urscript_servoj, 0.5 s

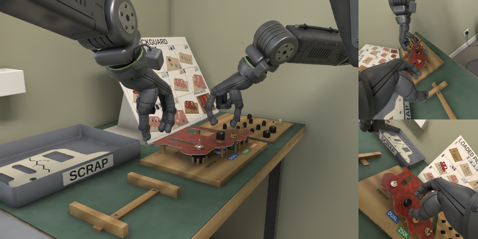R joints 53 38 -79 122 29 -73 57, 439 -37 76, 0 0 -100, 89 45 0, 32, tips 12 17 104, 20 61 105, 6 61 105, -8 34 55, -18 33 50. L joints 82 73 -104 129 83 -38 -14, 383 178 108, 0 0 -100, -38 92 0, 40, tips 13 -13 104, 20 -66 105, 6 -65 105, -8 -34 56, -18 -33 50. Torso joints 798. Base. Camera -68 461 273, 78 -57 -26, -59 -81 1
servoj([0.9303, 0.6616, -1.3745, 2.1347, 0.5016, -1.2706, 0.9913]) # right
rq_move(155) # right
set_thumb([0.012, 0.017, 0.104]) # right
set_index([0.020, 0.061, 0.105]) # right
set_middle([0.006, 0.061, 0.105]) # right
set_ring([-0.008, 0.034, 0.055]) # right
set_little([-0.018, 0.033, 0.050]) # right
servoj([1.4285, 1.2661, -1.8211, 2.2429, 1.4451, -0.6664, -0.2491]) # left
rq_move(129) # left
set_thumb([0.013, -0.013, 0.104]) # left
set_index([0.020, -0.066, 0.105]) # left
set_middle([0.006, -0.065, 0.105]) # left
set_ring([-0.008, -0.034, 0.056]) # left
set_little([-0.018, -0.033, 0.050]) # left
set_torso([0.798])
set_base([0.000, 0.000, 0.0000])

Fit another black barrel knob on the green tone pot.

servoj([0.9333, 0.9697, -1.3166, 2.1862, 0.6020, -1.1286, 0.9631]) # right
rq_move(152) # right
set_thumb([0.013, 0.017, 0.104]) # right
set_little([-0.017, 0.033, 0.050]) # right
servoj([1.4291, 1.2664, -1.8208, 2.2436, 1.4450, -0.6672, -0.2484]) # left
rq_move(130) # left
set_index([0.020, -0.065, 0.105]) # left
set_middle([0.005, -0.066, 0.105]) # left
set_ring([-0.009, -0.034, 0.056]) # left
set_little([-0.017, -0.033, 0.050]) # left
set_base([0.000, 0.000, -0.0001])
